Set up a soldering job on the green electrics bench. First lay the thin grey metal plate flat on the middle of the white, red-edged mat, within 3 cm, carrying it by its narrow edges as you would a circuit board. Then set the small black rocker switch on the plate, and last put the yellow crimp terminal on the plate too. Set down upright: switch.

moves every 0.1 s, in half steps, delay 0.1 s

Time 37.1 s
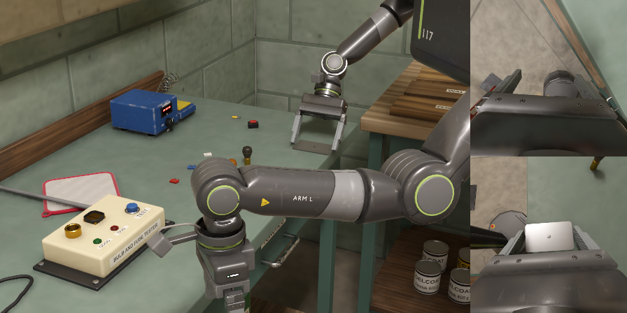C525 R549664626472579445410499544099e619577676 L496651443500600500470500595110e567604458

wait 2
R503478499
R499452497
R479432488500502500500
R456426480500506500500
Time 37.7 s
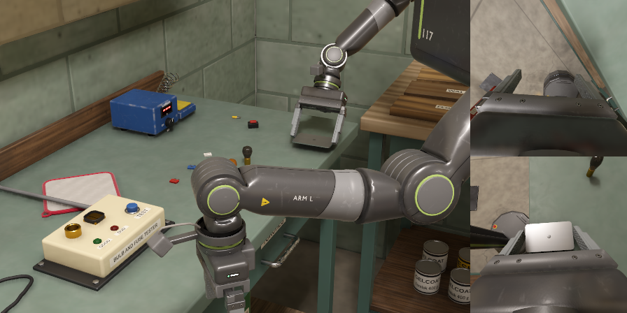C525 R549659626473579445410500544099e616570679 L496651443500600500470500595110e567604458

R438440471500508500500
R426458466499508502500
R421472466499510502500
R423478467499510502500
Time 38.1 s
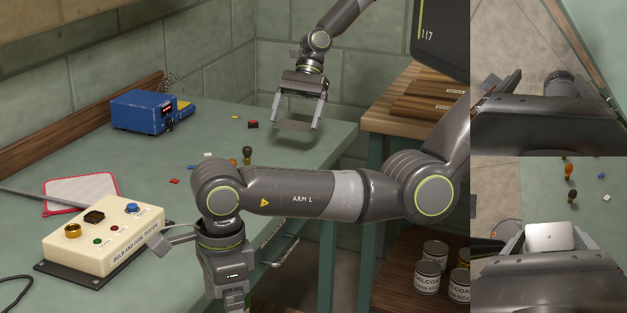C525 R533646619470579447413500549099e602561683 L496651442500600500470500595110e567604458

R423482467500510500500
R421484466500510500500
R421484466500510500500
R421484466500510500500
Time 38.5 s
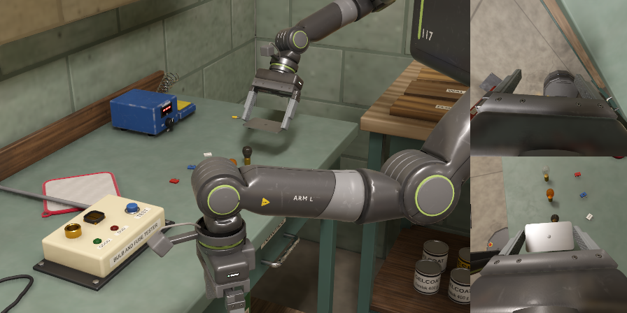C525 R515643612466579449417500555099e594577679 L496650443500600500470500595110e567604458

R421484466499510502500
R421484466499510502500
R423482467502510501500
R423482467502510501500
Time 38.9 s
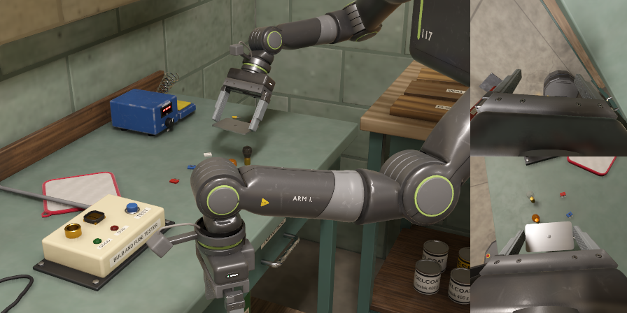C525 R497640604462579451421500562099e583594669 L496651442500600500470500595110e567604458

R421484466500510500500
R421484466500510500500
R423482467499510502500
R423482467501510503500
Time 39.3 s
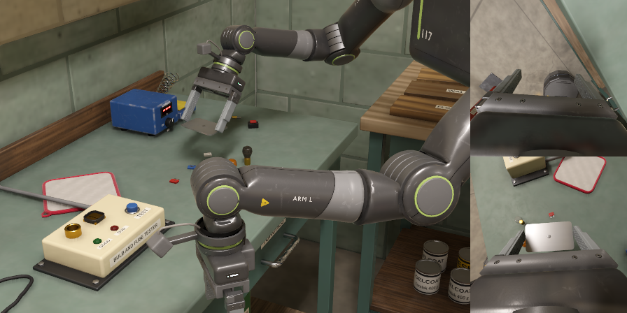C525 R478636597459579454426501567099e568605656 L496651442500600500470500595110e567604458

R423484467502510501500
R423484467500510500500
R423482467500510500500
R423482467502510501500
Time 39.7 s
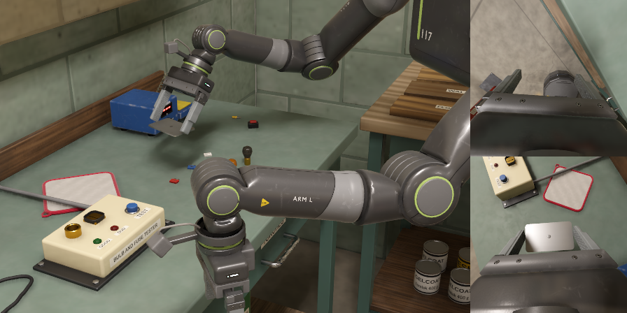C525 R462634590456579457431500572099e552610641 L496651442500600500470500595110e567605458

R423482467501510503500
R423482467499510502500
R423482467500510500500
R423482467502510501500
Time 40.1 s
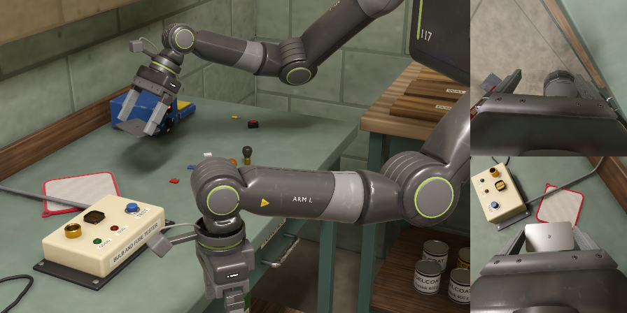C525 R442630582453579461437501577099e538608626 L496651442500600500470500595110e567605458

R423482467501510503500
R422482468499510502500
R426484470499510502500
R436484472501510503500
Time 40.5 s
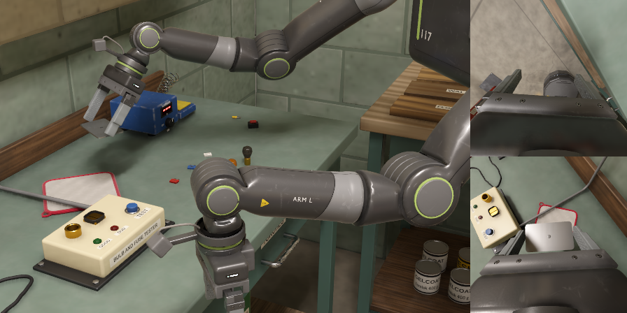C525 R424627574450579464442501582099e524599612 L496651442500600500470500595110e568605458

R454486481502508501500
R473490487
R491494496
hold
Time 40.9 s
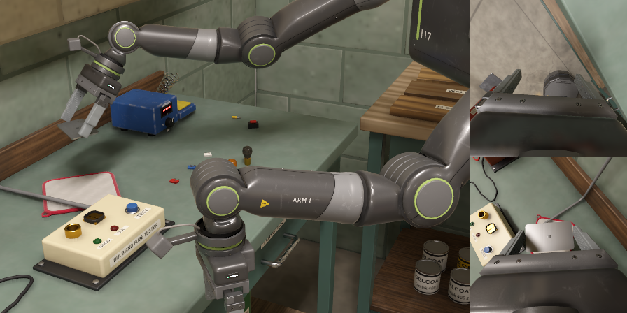C525 R414625570449579467446500584099e516589602 L496651442500600500470500595110e568605458

hold
hold
hold
R504496502
hold
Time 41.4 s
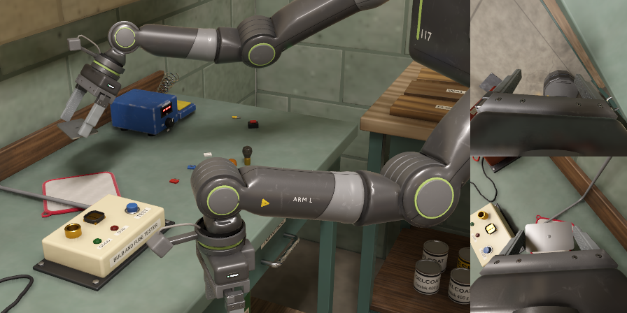C525 R414625570448579467446500584099e515588602 L496651442500600500470500595110e568605458

R506496501
hold
hold
R504498500
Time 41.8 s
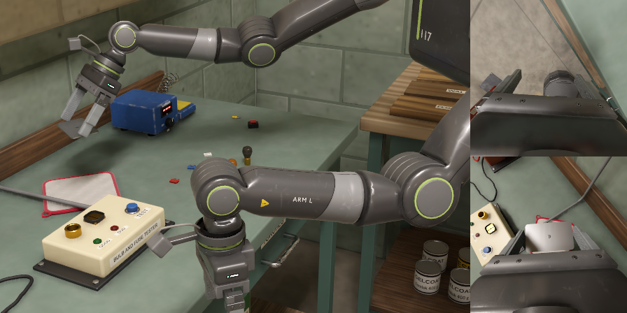C525 R414625571448579467446500584099e516589602 L496651442500600500470500595110e568605458

R504506500e494500493 L503506499e494500499
R504518500e494514493 L503520499e494514499
R504532500e494528493 L504534500e494528499
R503542497e495534491 L502544501e494534499
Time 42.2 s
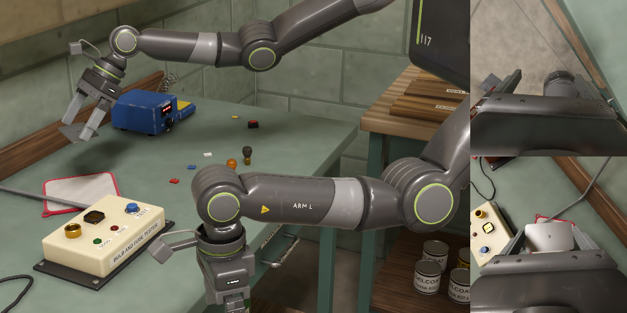C525 R414629571448579467446500584099e516591602 L496654442500600500470500595110e568607458

R503550497e496536489 L502552501e493536501
R504546500e495536491 L503548499e493536501
R504538500e496534494 L504540500e494536499
R504536500e494534493 L504538500e494536499
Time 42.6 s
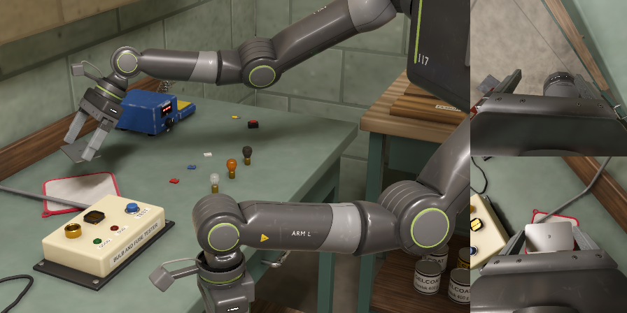C525 R414640571448579467446500584099e516601602 L496665442500600500470500595110e568617458

R504538500e494534493 L504540500e494536499
R504540500e494534493 L503542499e494534499
R503538499e494534493 L503540499e494534499
R504536500e494534493 L503536499e494534499
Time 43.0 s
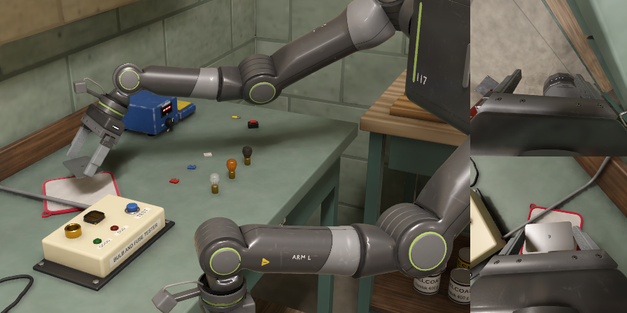C525 R414649571448579467446500584099e516610602 L496675442500600500470500595110e568626458

R505528498e494534493 L503530499e492534498
R504516500e494522495 L502518501e492522498
Re494502493 L504504502e494504499
R504496500
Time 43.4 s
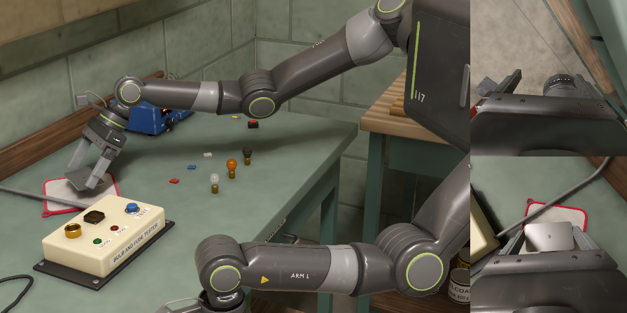C525 R414655571448579467446500584099e515619602 L496681442500600500470500595110e567635458

hold
hold
hold
R502518501
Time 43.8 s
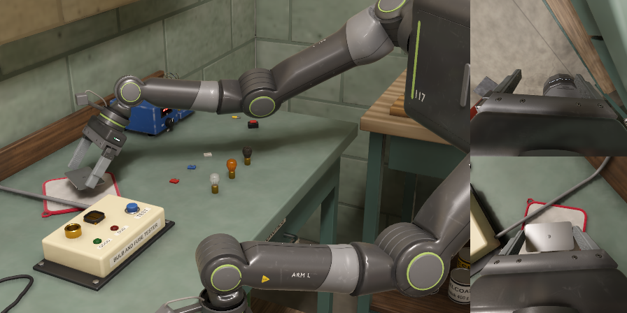C525 R414655571448579467446500584099e515618602 L496680442500600500470500595110e568635458

R499534502
R501534503499502502500
R502524501499502502511
R504514500500500500500
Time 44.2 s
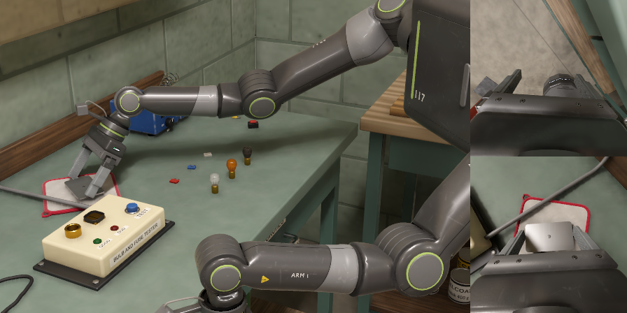C525 R413662571448579467447500585099e515619601 L496681442500600500470500595110e568635458

hold
L503500499
hold
hold
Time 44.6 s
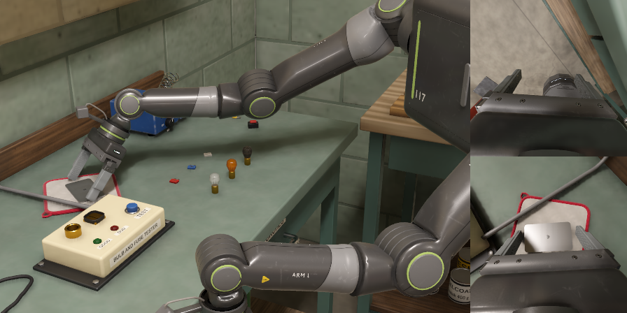C525 R413663571448579467446500584110e515618600 L496681442500600500470500595110e568635458

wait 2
R506478501
R511454505500498500460
R528438524500492500460
R553438547501484498460
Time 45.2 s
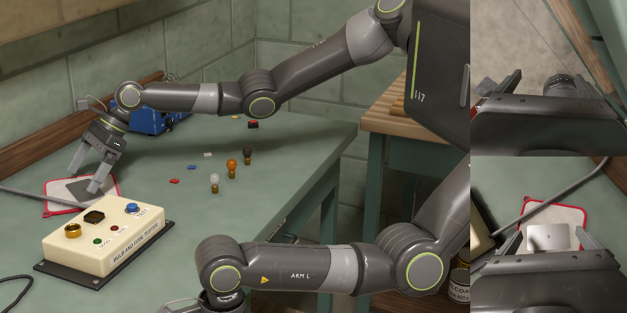C525 R415657572448579466445500584110e516619602 L496681442500600500470500595110e567635458

R573458562501478498460
R580480570501474498460
R583492574501474498500
R585496574501472498500
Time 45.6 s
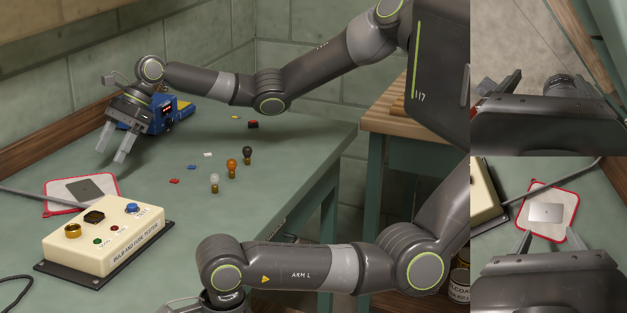C525 R430649586456580459432500573068e523624620 L496681443500600500470500595110e568635458

R585500574501472498500
R585498574501472498500
R586498575501472498500
R586498575501472498500
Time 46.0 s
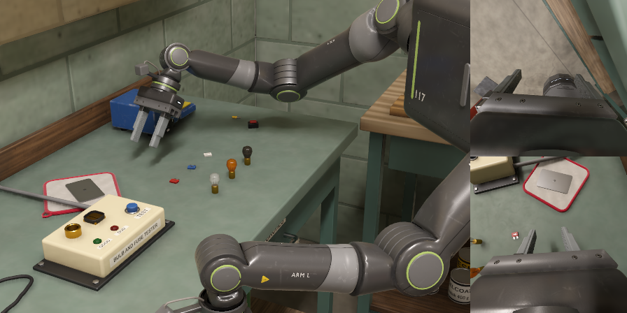C525 R448649603466581452418500558052e535624641 L496681443500600500470500595110e567635458

R586498575503472499500
R584498576503472499500
R584498576501474498500
R585498574500474500500
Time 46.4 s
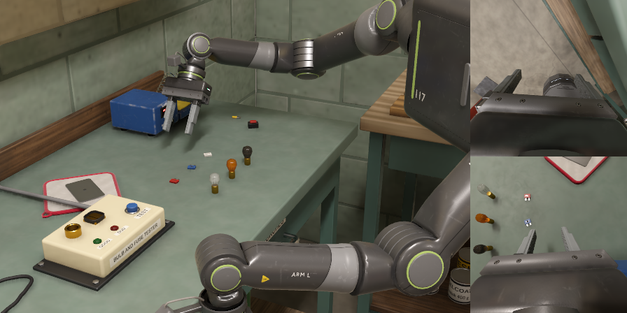C525 R466649620477582447408500539052e549616660 L496681443500600500470500595110e567635458

R586500575502472501500
R586498575503472499500
R586498575503472499500
R585500573503472499500
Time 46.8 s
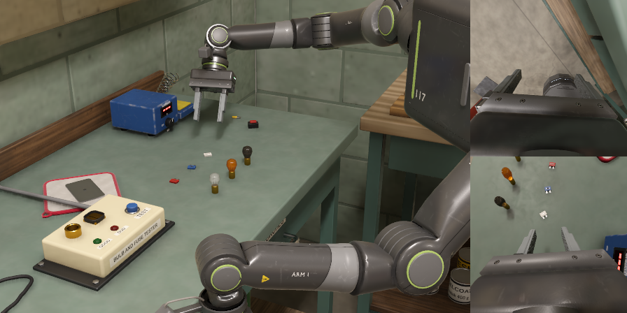C525 R485649637489582444402500519052e563602674 L496681443500600500470500595110e567635458

R584504572503474499500
R582510571503474499500
R577520567503476499500
R568528558500478500500
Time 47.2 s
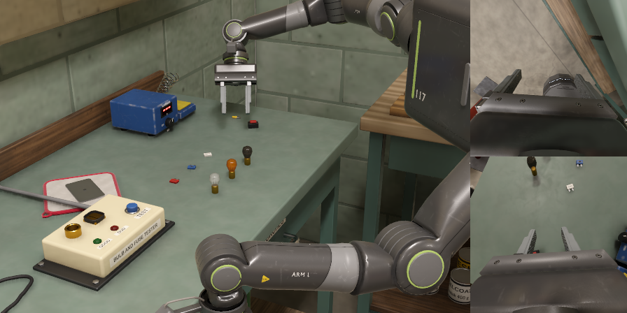C525 R502651654500583445400500500052e572585681 L496681443500600500470500595110e567634458

R555528543500482500500
R538526528502488501500
R522516515
R511506505
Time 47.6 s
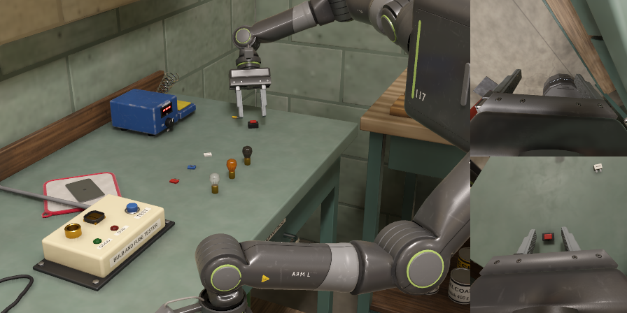C525 R511657662506584445401499489052e576584682 L496681443500600500470500595110e567634458

R506500501501498498500
hold
hold
hold
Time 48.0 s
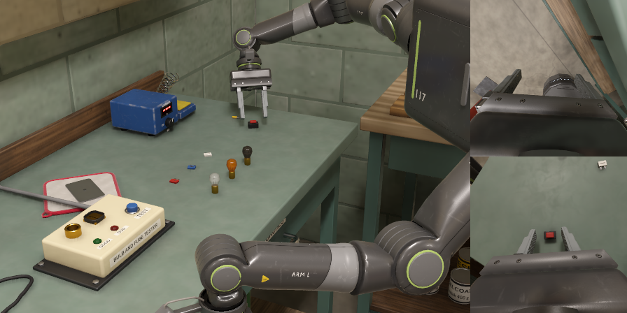C525 R512659663507584446401500487052e576585682 L496681443500600500470500595110e567634458

hold
hold
R504496495
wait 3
R502498501500506500500
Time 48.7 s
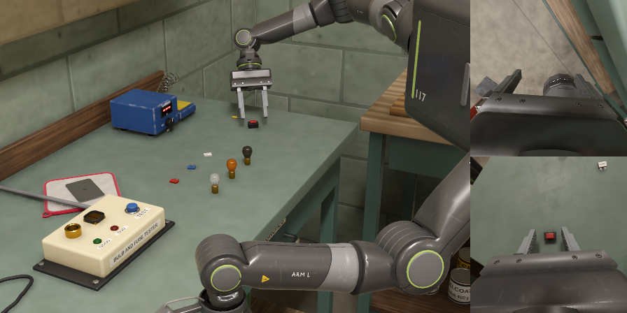C525 R512658663507584446401500487052e576585682 L496681443500600500470500595110e567634458

R500500504502510501500
R500510504501510503500
R501520503500506500500
R502522501500504500500
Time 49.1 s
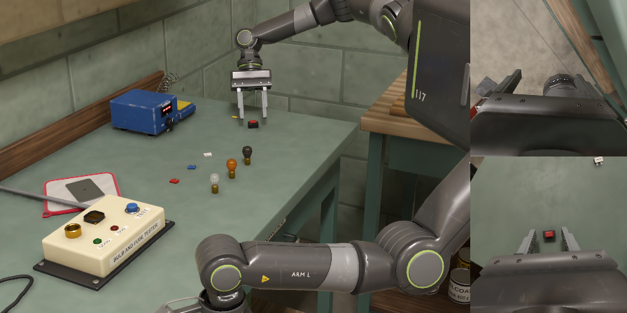C525 R512660663504584446400500493052e577585682 L496681443500600500470500595110e567634458

R503516499
hold
hold
R503498499500500500460
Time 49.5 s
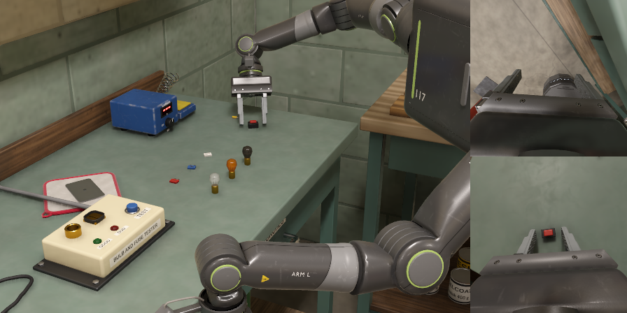C525 R512664664503584446400500495052e578590681 L496681443500600500470500595110e567634458

R503498499500500500460
R503498499500500500460
hold
R505496498500500500460
